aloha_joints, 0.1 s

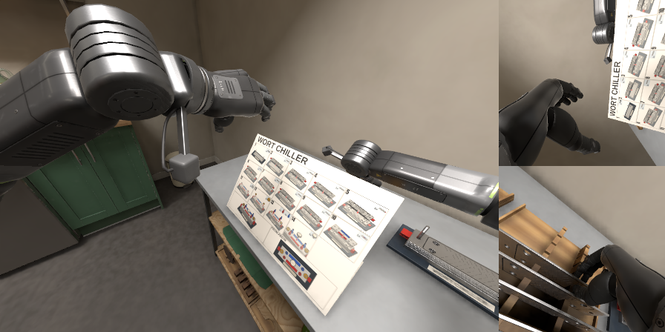R joints 115 44 -104 80 -118 87 -87, 656 -356 76, 0 0 -100, 57 -82 0, 8, tips 15 36 124, 24 59 125, 6 59 125, -10 41 66, -21 39 59. L joints 121 34 -67 110 64 -64 -6, 559 19 372, 82 3 -57, -19 95 -23, 84, tips 15 3 125, 21 -96 126, 4 -97 126, -12 -97 122, -27 -97 106. Torso joints 141. Base. Head 1 18. Camera 209 0 477, 85 1 -53, 1 -100 0
[2.116, 0.586, -1.175, 1.912, 1.119, -1.120, -0.101, 0.87, 0.015, 0.003, 0.125, 0.021, -0.096, 0.126, 0.004, -0.097, 0.126, -0.012, -0.097, 0.122, -0.027, -0.097, 0.106, 2.006, 0.760, -1.816, 1.393, -2.055, 1.510, -1.522, 0.08, 0.015, 0.036, 0.124, 0.024, 0.059, 0.125, 0.006, 0.059, 0.125, -0.010, 0.041, 0.066, -0.021, 0.039, 0.059, 0.141, 0.000, 0.000, 0.000, 0.011, 0.320]

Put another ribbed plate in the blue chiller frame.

[2.116, 0.586, -1.175, 1.912, 1.119, -1.120, -0.101, 0.87, 0.015, 0.003, 0.125, 0.021, -0.096, 0.126, 0.004, -0.097, 0.126, -0.012, -0.097, 0.122, -0.027, -0.097, 0.106, 2.006, 0.760, -1.816, 1.393, -2.055, 1.510, -1.521, 0.00, 0.015, 0.041, 0.124, 0.024, 0.054, 0.125, 0.006, 0.055, 0.125, -0.010, 0.041, 0.066, -0.022, 0.039, 0.058, 0.141, 0.000, 0.000, 0.000, 0.011, 0.320]
